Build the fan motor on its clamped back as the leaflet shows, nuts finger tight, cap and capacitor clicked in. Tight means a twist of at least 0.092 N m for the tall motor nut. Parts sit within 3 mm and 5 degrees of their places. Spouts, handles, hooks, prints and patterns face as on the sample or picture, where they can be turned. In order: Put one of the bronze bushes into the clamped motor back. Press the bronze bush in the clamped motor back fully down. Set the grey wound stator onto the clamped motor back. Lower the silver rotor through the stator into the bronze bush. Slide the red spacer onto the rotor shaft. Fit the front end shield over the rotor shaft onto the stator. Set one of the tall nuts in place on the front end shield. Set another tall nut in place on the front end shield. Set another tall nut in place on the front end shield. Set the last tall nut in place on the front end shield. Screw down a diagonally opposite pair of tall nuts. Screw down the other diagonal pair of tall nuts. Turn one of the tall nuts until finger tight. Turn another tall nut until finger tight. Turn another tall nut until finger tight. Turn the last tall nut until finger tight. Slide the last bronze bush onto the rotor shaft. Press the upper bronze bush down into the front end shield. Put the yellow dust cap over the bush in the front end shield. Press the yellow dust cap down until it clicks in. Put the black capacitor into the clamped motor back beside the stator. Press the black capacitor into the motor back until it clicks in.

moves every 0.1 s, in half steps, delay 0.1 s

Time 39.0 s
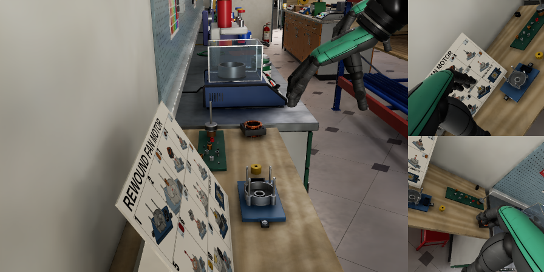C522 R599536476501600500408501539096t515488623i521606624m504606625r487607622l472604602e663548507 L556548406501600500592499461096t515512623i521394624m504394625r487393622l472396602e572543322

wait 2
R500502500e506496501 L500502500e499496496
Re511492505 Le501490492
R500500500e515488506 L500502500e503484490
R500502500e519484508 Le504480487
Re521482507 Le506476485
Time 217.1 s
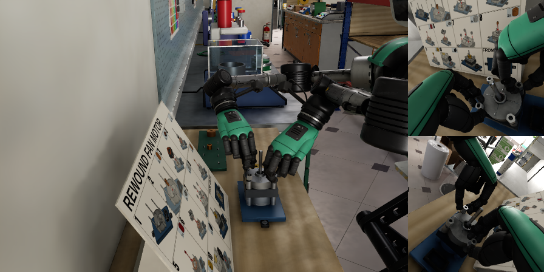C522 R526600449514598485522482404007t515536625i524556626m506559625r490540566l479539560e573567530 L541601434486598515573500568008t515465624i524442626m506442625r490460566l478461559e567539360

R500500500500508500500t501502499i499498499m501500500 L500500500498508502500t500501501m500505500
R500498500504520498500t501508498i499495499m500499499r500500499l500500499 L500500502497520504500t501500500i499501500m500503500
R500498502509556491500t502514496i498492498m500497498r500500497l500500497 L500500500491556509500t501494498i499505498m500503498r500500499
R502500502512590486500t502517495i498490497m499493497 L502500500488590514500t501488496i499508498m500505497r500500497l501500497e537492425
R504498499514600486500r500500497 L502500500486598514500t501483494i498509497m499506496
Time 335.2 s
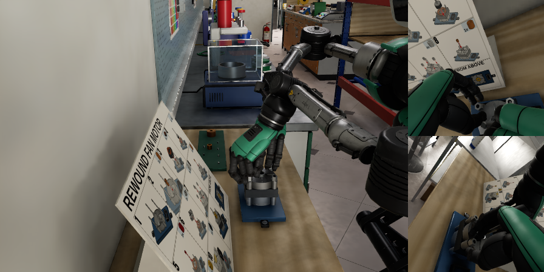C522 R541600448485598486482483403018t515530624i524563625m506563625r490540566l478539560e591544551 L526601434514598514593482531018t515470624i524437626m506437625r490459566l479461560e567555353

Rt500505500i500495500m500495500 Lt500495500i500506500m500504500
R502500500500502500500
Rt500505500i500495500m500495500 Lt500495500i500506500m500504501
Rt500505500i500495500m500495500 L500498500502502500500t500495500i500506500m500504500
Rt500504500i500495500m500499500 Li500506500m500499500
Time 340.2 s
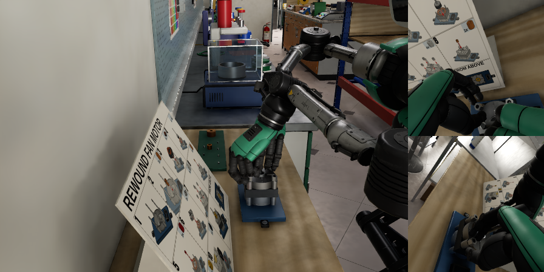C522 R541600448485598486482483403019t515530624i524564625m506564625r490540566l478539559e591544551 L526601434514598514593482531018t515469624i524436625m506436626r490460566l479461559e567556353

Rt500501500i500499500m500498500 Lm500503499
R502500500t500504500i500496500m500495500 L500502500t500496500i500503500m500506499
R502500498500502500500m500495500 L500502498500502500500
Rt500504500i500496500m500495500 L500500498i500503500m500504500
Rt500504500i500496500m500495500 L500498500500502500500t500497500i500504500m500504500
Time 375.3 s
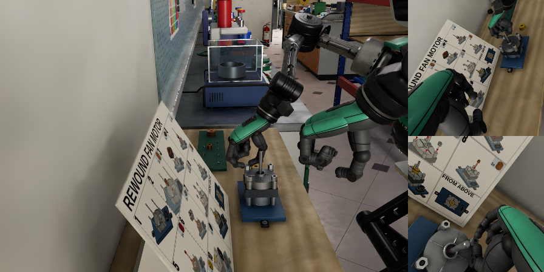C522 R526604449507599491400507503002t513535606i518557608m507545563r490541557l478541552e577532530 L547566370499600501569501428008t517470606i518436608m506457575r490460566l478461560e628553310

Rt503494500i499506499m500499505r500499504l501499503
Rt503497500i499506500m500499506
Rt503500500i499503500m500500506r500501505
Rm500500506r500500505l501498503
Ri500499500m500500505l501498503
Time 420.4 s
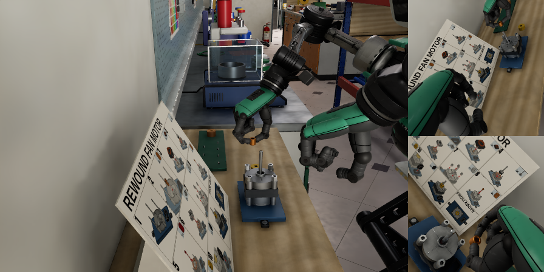C522 R530588448500600491407496464004t518533606i518559608m507545563r490542556l478542551e586527539 L547567369499600501569501428008t518470606i518436608m506457574r490460566l479461559e627554310

R511498474
hold
hold
R500500500
hold
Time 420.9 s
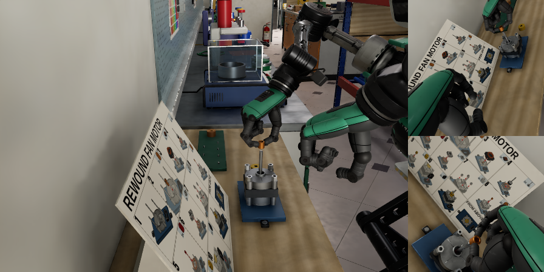C522 R533586441499600491407496464004t518533606i518559608m507545563r490542556l478542551e583525535 L547567369499600501569501428008t518470606i518436608m506457574r490460566l479461559e627554310

R500502500
R500506500
R502508500
R502510500
R500510502
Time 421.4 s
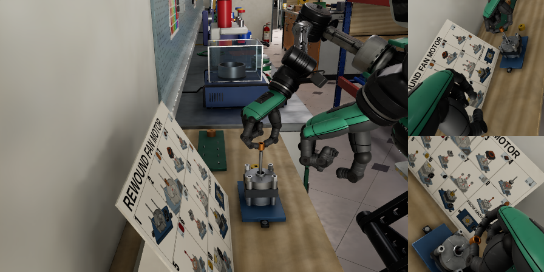C522 R533588441499600491407496464004t518533606i518559608m507545563r490542556l478542551e583526534 L547567369499600501569501428008t518470606i518436608m506457574r490460566l479461559e627554310

R500510500
R500512500
R500520500e498500498
R500532500
R500540500
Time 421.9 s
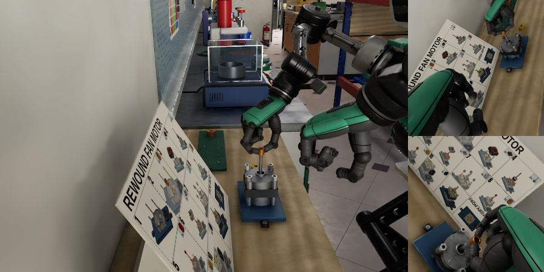C522 R533591441500600491407496464004t518533606i518559608m507545563r490542556l478542551e582527534 L547567369499600501569501428008t518470606i518436608m506457574r490460566l479461559e627554310

R500542500
R500540500
R502528500
R502516500
R500510500
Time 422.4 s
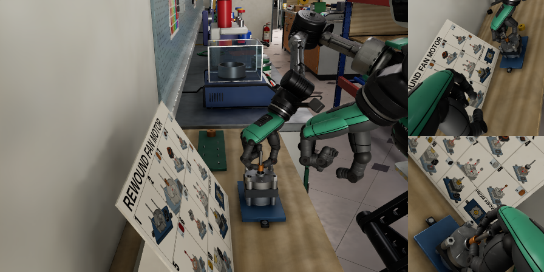C522 R533601441500600491407496464004t518533606i518559608m507545563r490542556l478542551e579531533 L547567369499600501569501428008t518470606i518436608m506457574r490460566l479461559e627554310

R500510500
hold
hold
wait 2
Rt500502499i501495497r500501500
Rt500501500i500498499
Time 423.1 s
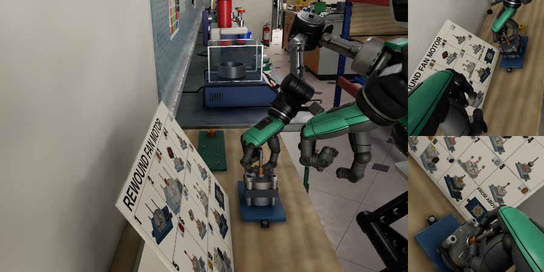C522 R533603441500600491407496464004t518533606i518559608m507545563r490542556l478542551e579532533 L547567369499600501569501428008t518470606i518436608m506457574r490460566l479461559e627554310

Rt500499500i500501500r500499500
Rt500498500r500499500
Rt500498500i500502500
Rt500497500i500502500
Rt499495500i499506500m500499502r500500501l500499501
Rt499497500m500499505r500498503l500499503
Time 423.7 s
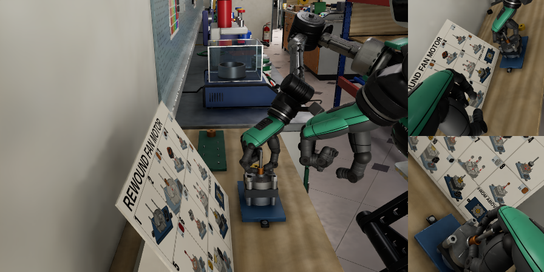C522 R533604441500600491407496464008t518530606i518561608m507545563r490542556l478542551e579532533 L547567369499600501569501428008t518470606i518436608m506457574r490460566l479461559e627554310

Rt499499500i499503500m500498507r500499506l500499503
Rt500501500m500499507r500499504l501499506
Rm500500506r500500503l500500504
Rm500501504r500500502l500499502
R500498502l500500502
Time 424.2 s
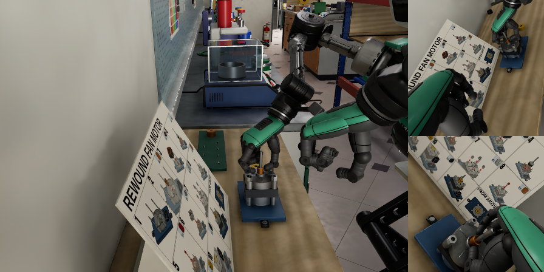C522 R533604441500600491407496464011t517528606i517566608m507543571r491540561l479540556e579532533 L547567369499600501569501428008t518470606i518436608m506457574r490460566l479461559e627554310

R500492502m500500502r500500502
R500486500r500500502
R502482500l500500501e506486499
R502484500r500500502
R500490500
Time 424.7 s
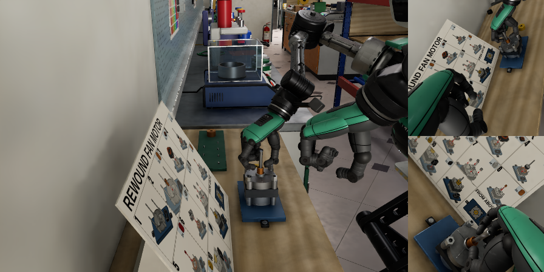C522 R533601441499600491407496464011t517528606i517566608m507543574r491540564l478540558e580531534 L547567369499600501569501428008t518470606i518436608m506457574r490460566l479461559e627554310

R500496500l501499501
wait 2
Rt500503500i500497499
Rt500505500i501494500
hold
Ri501495500
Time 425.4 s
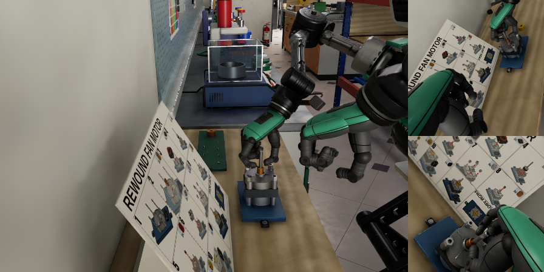C522 R533600441499600491407496464008t517530606i518563608m507543574r491540566l479539560e580530533 L547567369499600501569501428008t518470606i518436608m506457574r490460566l479461559e627554310

Ri500496500
Rt500501500
Rt500502500
hold
Rt501503498i501496497m500500499l500500499
Rt500501500i500500499m499500500l500501500
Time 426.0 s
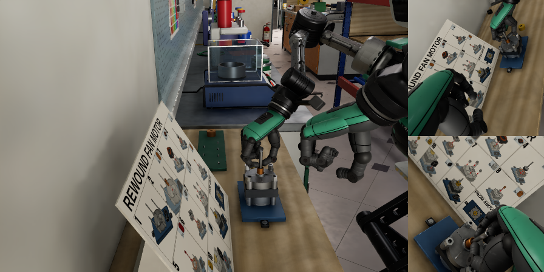C522 R533600441500600491407496464001t517534606i518557608m507543574r491540566l479539560e580530533 L547567369499600501569501428008t518470606i518436608m506457574r490460566l479461559e627554310

Rt500501499i500497499
R500498500t500505498i501495498m500500498r499501498l500500498
Rt501508495i502491495m500500497r500500497l500500497
Rt501507496i502492496m500500497
Rt501506497i501494497m500500497r500500497l501501497
Rt500504498i500495498m500500497r500500497
Rt500503499i500497499m500500497l501501498
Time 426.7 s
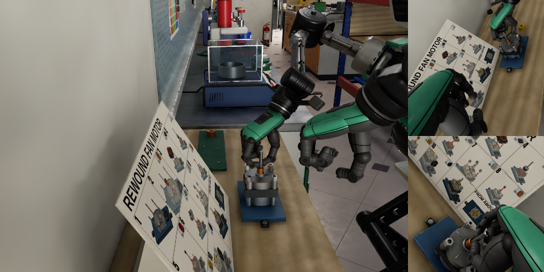C522 R533600441500600491407496464000t518537605i520555607m506543571r491540563l479539557e580530533 L547567369499600501569501428008t518470606i518436608m506457574r490460566l479461559e627554310

R502502500t500502499m500500497r500500497l500500498
R504508498t500501499i500498499m500500497r500501498
R504512498t500501500i500499499m500501499
R502516500500500500500t501500500m500500501r499501501l500500501
R500516500i500499500m500500503r499500502l500500502
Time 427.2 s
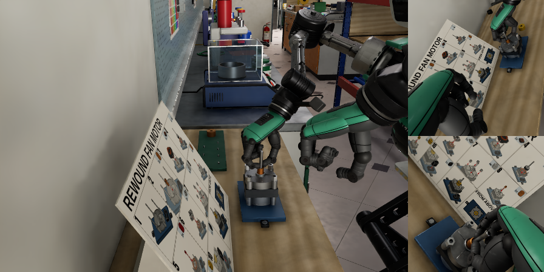C522 R533601441499600491407496464000t517536605i519555607m506544566r491541559l479540553e580530533 L547567369499600501569501428008t518470606i518436608m506457574r490460566l479461559e627554310

R502520500t501501501i500498500
R502524500t501503500i500496499m500500501
R500524502t501505499i501495498m500501498r500501498l500501498
R500522502m500500497
R500518502t501506499i501494498m500500497r500501497
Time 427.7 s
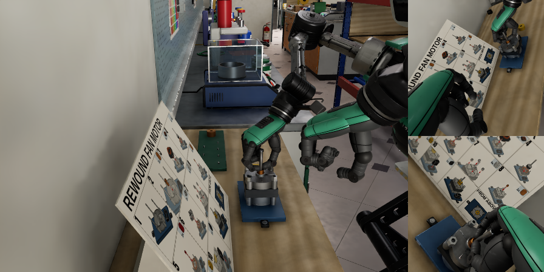C522 R533602440498599490407495464000t518536604i519555606m506544568r490541561l478540555e579532533 L547567369499600501569501428008t518470606i518436608m506457574r490460566l479461559e627554310

R500508502t500507498i501492497m500500497r500501497l500501498
R502498502t501508498i502491497
R500486502i502491496m500501498r500501498l500500498
R502478502i501492496m500501498
R502480502t500503499i499496498m500501497r500501498l500501498
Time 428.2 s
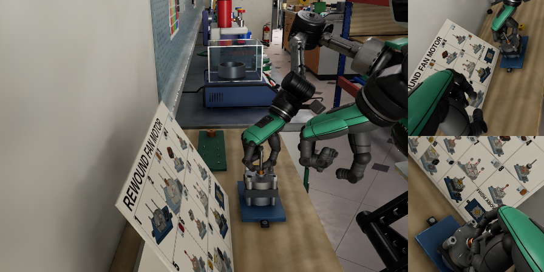C522 R533602440499600491407496464000t518537605i520555608m506544564r490542557l478542552e579531533 L547567369499600501569501428008t518470606i518436608m506457574r490460566l479461559e627554310

Rt500499500i499500499m500501500r500501500l501500500e504492499
Rm500499504r500499503l501499503
Rm500499507r500498506l501498505
Rm500499507r500498506l501498505
Rm500499505r500499505l501499504
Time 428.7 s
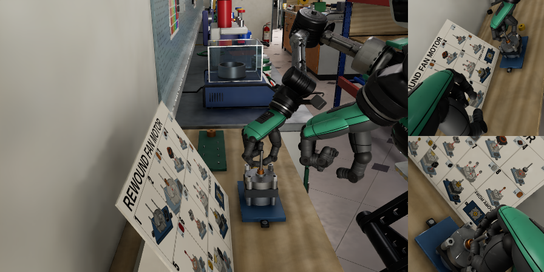C522 R534599441499600491407496464000t518535606i519556608m506545565r490542557l478541552e580530534 L547567369499600501569501428008t518470606i518436608m506457574r490460566l479461559e627554310

hold
R498500502t500501499i500498499m500500501l500500501
Rt500502499i500497499r500500499
Rm500500499l500500499
Rm500500498r500500498
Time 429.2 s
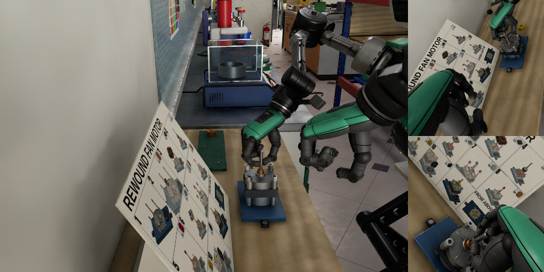C522 R533599441499600491407496464000t518535606i519556608m506543571r490541563l479540557e580530534 L547567369499600501569501428008t518470606i518436608m506457574r490460566l479461559e627554310

hold
Rt500501500i500499500m500501500
Rt500500499i500501500m500500501r500500501l500500501
Rt500499500
Rt500498500i500502500
Rt500497501i500502500
Rt500497500i499503500
Rt500492502i499510500m500500502r500500501l500500501
Rt499487501i498515500r500500502
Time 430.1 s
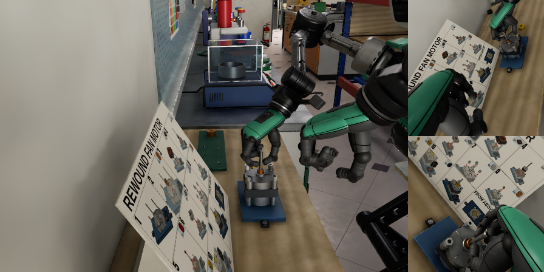C522 R533599441499600491407496464003t518532606i519558608m506543570r490541563l478540557e580530534 L547567369499600501569501428008t518470606i518436608m506457574r490460566l479461559e627554310

Rt498488500i498515499m500500502l500500502
Rm500500503r500500502
Rt499497499l501500501
Rt500499500i500501500r500499501
hold
hold
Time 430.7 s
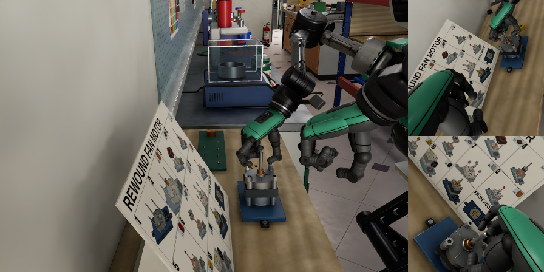C522 R533599441499600491407496464025t516519606i516575607m506543574r490540566l479540559e580530534 L547567369499600501569501428008t518470606i518436608m506457574r490460566l479461559e627554310

R502486500l500499501
R502462500
R501450506
R502452514498502498500e522480515
R504478530496504497500
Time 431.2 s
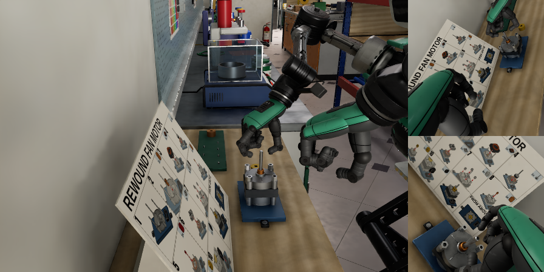C522 R533592442499600491407496464026t516519606i516575607m506543574r490540566l479539560e582528535 L547567369499600501569501428008t518470606i518436608m506457574r490460566l479461559e627554310

R503514552493504495500
R503542570491506495500
R504556578491508493500
R506560580491508493500e548550560
R506560582489508493500e558550559
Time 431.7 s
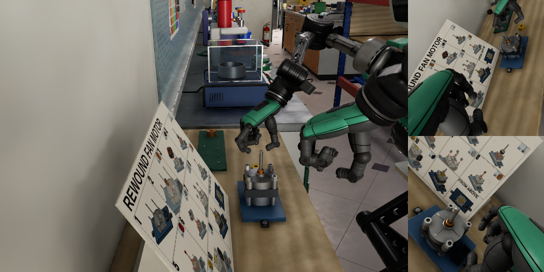C522 R535599457503599483405498470026t516519606i516575607m506543574r490540566l479539560e591534548 L547567369499600501569501428008t518470606i518436608m506457574r490460566l479461559e627554310

R508560580489508495500e561548553
R508560580491508495500
R507556568491506495500e557550535
R504550550493506495500e539542523
R502534528
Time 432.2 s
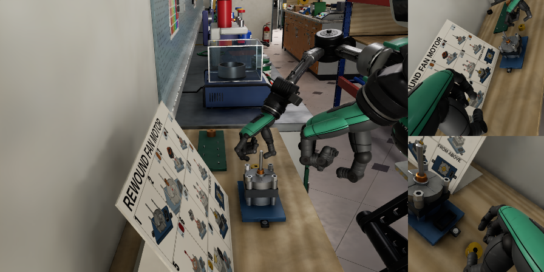C522 R537613475506596474403500476026t516519606i516575607m506543574r490540566l479539560e607548561 L547567369499600501569501428008t518470606i518436608m506457574r490460566l479461559e627554310

R499514510
R500502502
hold
hold
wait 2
R500498498
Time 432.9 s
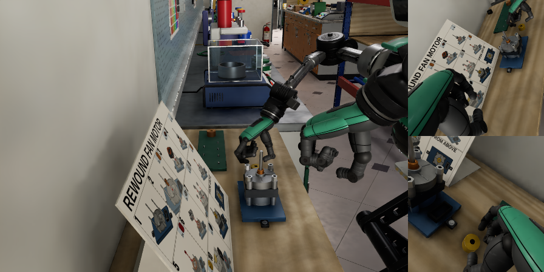C522 R537617479507596473403501477026t516519606i516575607m506543574r490540566l479539560e609551562 L547567369499600501569501428008t518470606i518436608m506457574r490460566l479461559e627554310

hold
hold
hold
R500510498
R498520496
R498526498
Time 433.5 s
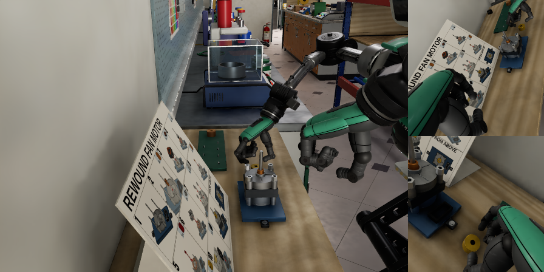C522 R537618479507596473403501477026t516519606i516575607m506543574r490540566l479539560e609551562 L547567369499600501569501428008t518470606i518436608m506457574r490460566l479461559e627554310

R500522500
R502512500
hold
R500500500
hold
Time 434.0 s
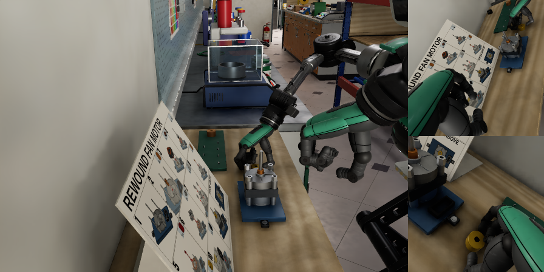C522 R536623479507596473403501477026t516519606i516575607m506543574r490540566l479539560e607552561 L547567369499600501569501428008t518470606i518436608m506457574r490460566l479461559e627554310

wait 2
Rt501505500i501495500
hold
R500498500
Ri500495501
hold
Rt500502500i500495500
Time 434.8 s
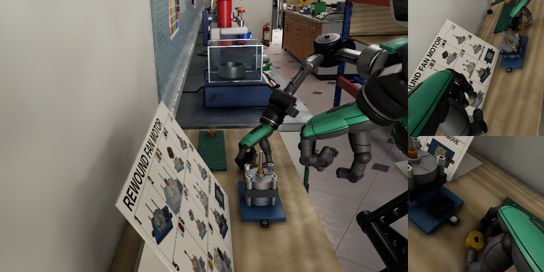C522 R536623478507596473403501477019t517523606i517570607m506543574r490540566l479539560e607552561 L547567369499600501569501428008t518470606i518436608m506457574r490460566l479461559e627554310

hold
Rt500501499m500500499l500501499
Rt500503499i501496498m500500497r500501498l501501498
Rt500505498i501494497r500500497l501500497
Rm500500497l501500497
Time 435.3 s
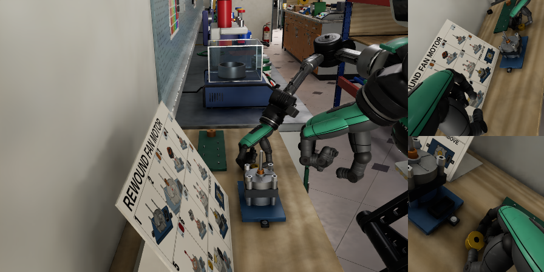C522 R536623479507596473403501477015t517524606i517566608m506543572r490540565l479539559e607552561 L547567369499600501569501428008t518470606i518436608m506457574r490460566l479461559e627554310

Rt500506498i501493498m500500497r500500497
Rm500500497r500500497l501500497
Rm500500497
Rm500500497r500500497l500500498
Rm500500497l500500498
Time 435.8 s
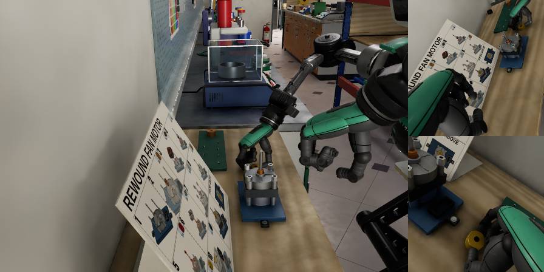C522 R536622479507596473403501477014t517526607i517566608m507543568r491540561l480539555e607552561 L547567369499600501569501428008t518470606i518436608m506457574r490460566l479461559e627554310

R500492500
R500484500m500500497r500501498l500501498
R502476500
R502474500
R500480500m500501499r499501499l500501499
